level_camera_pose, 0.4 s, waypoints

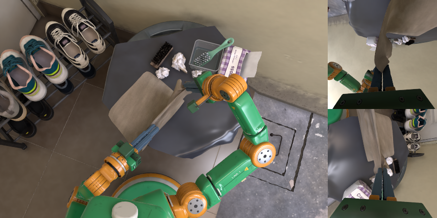R 78 844 264, -37 88 29, -49 -45 74, 2. L -30 857 131, 65 31 69, -76 21 62, 2. Camera 1475, 0 98 22, 100 0 0
R519711316463588529451455574002 L492714283565531569424521562002

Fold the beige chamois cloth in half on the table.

R512715321460585534436447556000 L484719287540532586422561514000
